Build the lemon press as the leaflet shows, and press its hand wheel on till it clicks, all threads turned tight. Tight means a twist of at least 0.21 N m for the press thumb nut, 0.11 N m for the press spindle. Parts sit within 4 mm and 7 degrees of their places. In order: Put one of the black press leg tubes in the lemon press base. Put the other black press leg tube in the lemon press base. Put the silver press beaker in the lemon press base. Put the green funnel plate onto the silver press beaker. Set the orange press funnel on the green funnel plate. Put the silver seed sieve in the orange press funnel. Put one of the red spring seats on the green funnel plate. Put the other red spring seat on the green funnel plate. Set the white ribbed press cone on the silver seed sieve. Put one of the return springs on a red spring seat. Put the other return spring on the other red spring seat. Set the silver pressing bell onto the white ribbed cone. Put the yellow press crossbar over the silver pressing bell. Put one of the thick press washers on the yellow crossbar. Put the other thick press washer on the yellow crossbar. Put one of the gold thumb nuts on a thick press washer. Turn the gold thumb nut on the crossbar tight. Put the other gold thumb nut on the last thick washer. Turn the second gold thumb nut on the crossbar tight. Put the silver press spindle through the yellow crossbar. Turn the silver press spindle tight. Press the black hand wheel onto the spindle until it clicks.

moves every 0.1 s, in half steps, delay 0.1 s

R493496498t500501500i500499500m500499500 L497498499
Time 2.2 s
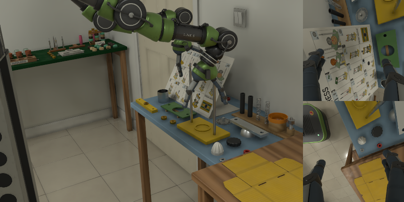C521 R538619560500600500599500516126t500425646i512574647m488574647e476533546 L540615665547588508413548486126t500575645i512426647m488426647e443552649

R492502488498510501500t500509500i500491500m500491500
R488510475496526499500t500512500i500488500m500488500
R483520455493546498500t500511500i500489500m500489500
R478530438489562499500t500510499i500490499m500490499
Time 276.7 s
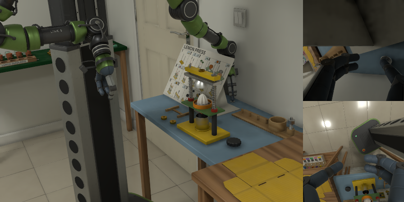C521 R452605550500600500458500591042t500470630i512529631m488529631e370537525 L589659677502577437515562577049t500570643i512504637m488504638e530549662

L507502483
L513502475499504498500
L515502468499506498500
L517502463499506498500
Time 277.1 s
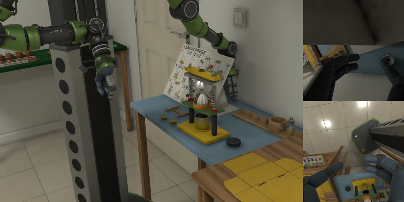C521 R452605550500600500458500591042t500470630i512529631m488529631e370537525 L590660675502577436516563576048t500569642i512504637m488504638e531549662

L517502461499506498500
L517502461499506498500
L517500461499506498500
L517500461
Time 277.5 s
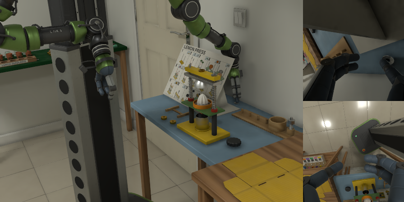C521 R452605550500600500458500591042t500470630i512529631m488529631e370537525 L593660669501577437519562576048t500568642i512504637m488504638e532549660

L517500461497504497500
L517502461497504497500
L517500461497504497500
L516500459499504498500
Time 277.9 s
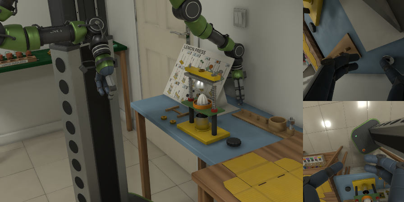C521 R452605550500600500458500591042t500470630i512529631m488529631e370537525 L596660663501577437522562575048t500568642i512504637m488504638e533549658

L518500458499504498500
L519500460497504499500
L517500463497504497500
L516500465
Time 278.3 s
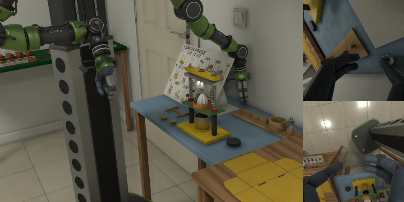C521 R452605550500600500458500591042t500470630i512529631m488529631e370537525 L598660658500577437524561575048t500568642i512504637m488504638e535549655

L514500470
L508500479
L505500488
hold
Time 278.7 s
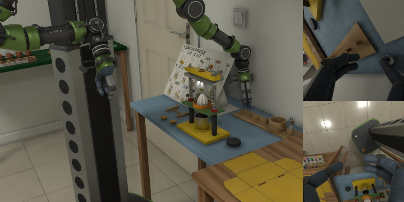C521 R452605550500600500458500591042t500470630i512529631m488529631e370537525 L601660652500577436526561574047t500568642i512504637m488504638e537548654

hold
hold
hold
hold
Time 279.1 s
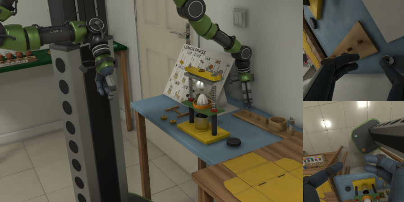C521 R452605550500600500458500591042t500470630i512529631m488529631e370537525 L602660651500577436526562574047t500568642i512504637m488504638e537548654

hold
L498480501t500484503i500476495m500476495
L499462498502498499500t500480503i500471493m500471493
L506462494511492501500
L512476486522484503500t500486497
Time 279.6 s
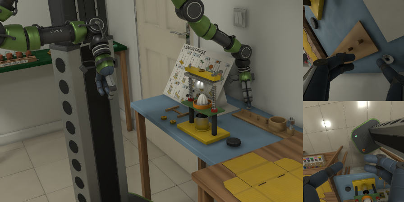C521 R453605550500600500458500591042t500470630i512529631m488529631e370537525 L602658651500577436526562574051t500557645i512489633m488489634e534550653

L518494484529476505500t500487491
L518504486533474506500t500487486
L517508488533472506500t500488487
L516506491533472504500t500489492
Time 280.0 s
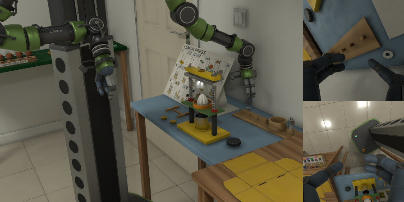C521 R452605550500600500458500591042t500470630i512529631m488529631e370537525 L604656650504585448516551584046t500539638i512475630m488475631e529552647

L513504494532470502500t500499500i500502499m500502499
L510500499532470502500t500492499i500507497m500507497
L504496507532468502500t500496498i500502500m500501499
L503490516533468504500t500487493i500505498m500505498
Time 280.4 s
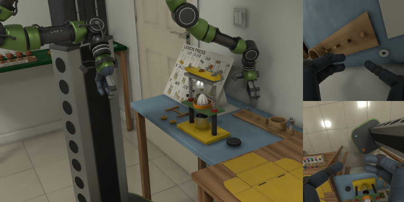C521 R453605550500600500458500591042t500470630i512529631m488529631e370537525 L607657649509593465501535594037t500531631i512477629m488477630e529552643

L499482530532468507500t500499499i500496502m500496502
L497474543530468507500
L494466554528466510500
L491458562526466510500
